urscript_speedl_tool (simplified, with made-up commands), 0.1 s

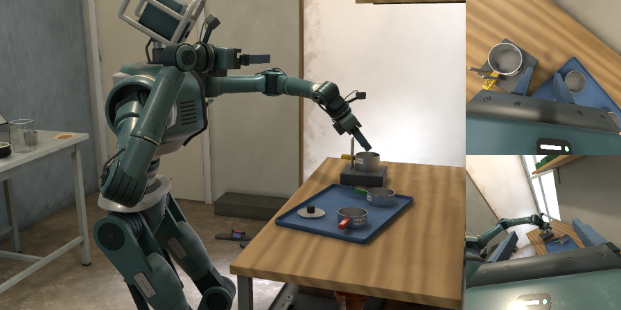R 32 146 1458, 74 7 67, 67 4 -74, 110. L 405 471 1827, 59 80 1, 4 -1 -100, 42. Base. Camera 626, -1 26 97, 100 3 0

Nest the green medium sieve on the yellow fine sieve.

right: speedl(in_tool([0.000, 0.000, 0.000, 0.00, 0.00, 0.00]), a=5)
right: rq_move(0)
left: speedl(in_tool([-0.073, 0.050, 0.022, -0.40, 0.00, 0.57]), a=5)
left: rq_move(157)
set_base([0.000, 0.000, 0.00])
